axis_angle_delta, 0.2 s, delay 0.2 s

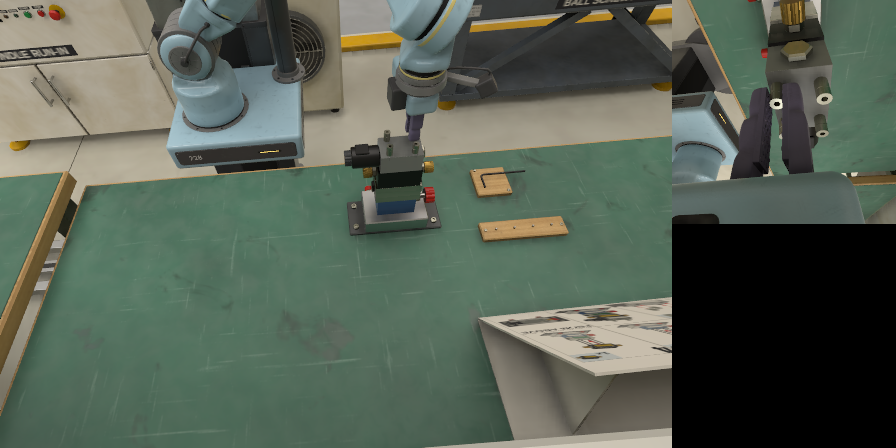R 413 416 216, 0 1 -100, 100 8 0, 9. Base. Camera 873 287 654, -56 -1 -83, 6 100 -5

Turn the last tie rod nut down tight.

position: -0.1 -0.4 -0.3; rotation: 0.00 0.00 -1.00 55.0; gripper: 0.0
base: 0.0 0.0 0.0
